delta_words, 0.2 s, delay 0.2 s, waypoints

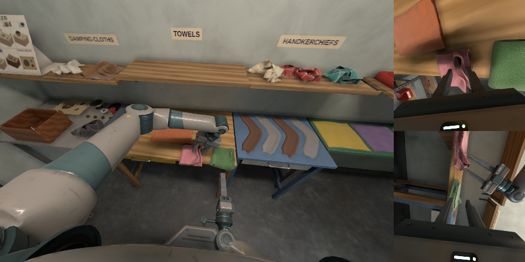R 129 666 276, 10 11 99, 1 -99 10, 40. L 5 663 436, -39 92 5, 91 39 -13, 44. Base. Camera 1487, 0 74 67, 100 0 0

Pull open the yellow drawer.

R right 0 tipnear 1 L right 9 near 1 tipnear 1 tipright 7 open 5 B500500500
